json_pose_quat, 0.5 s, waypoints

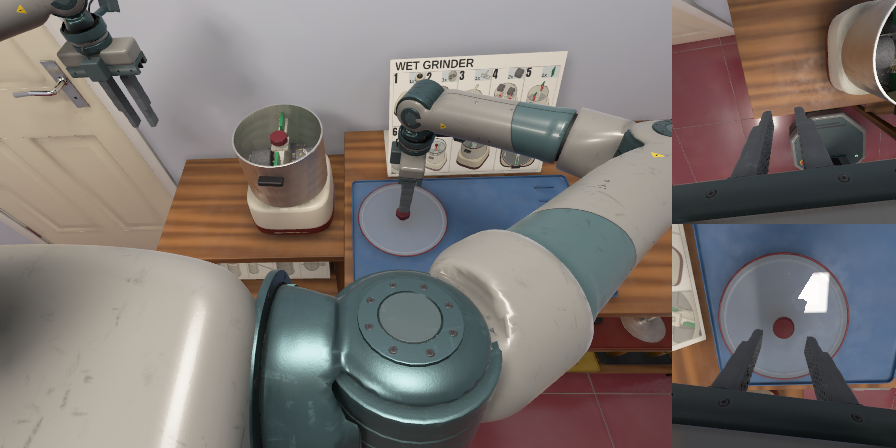R 536 -327 102, 0 0 -100, -99 17 0, 56. L 623 246 286, 0 0 -100, 0 -100 0, 29. Base. Camera 26 -210 767, 55 6 -83, 1 -100 -6
{"right": {"position": [0.536, -0.327, 0.102], "rotation": [0.002, -0.644, 0.765, 0.000], "gripper": 0.056}, "left": {"position": [0.623, 0.246, 0.286], "rotation": [0.000, 1.000, 0.001, -0.001], "gripper": 0.029}, "base": [0.000, 0.000, 0.000]}

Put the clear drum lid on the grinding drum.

{"right": {"position": [0.537, -0.329, 0.033]}}
